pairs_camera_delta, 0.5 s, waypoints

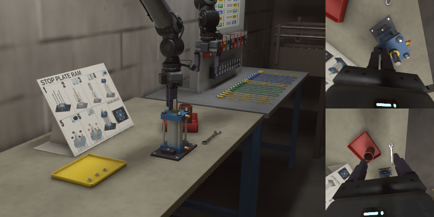R 184 -161 1768, -1 96 26, 90 13 -43, 76. L 31 -17 1562, -1 97 26, 34 25 -91, 12. Base. Camera 564, 1 -96 -26

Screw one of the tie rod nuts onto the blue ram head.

R: position x=+0 y=+0 z=+0 | L: position x=+0 y=+0 z=+2 rotation rx=-0.3 ry=+35.2 rz=+9.5 grip=+15 | base forward=+0 left=+0 turn_left=+0.0
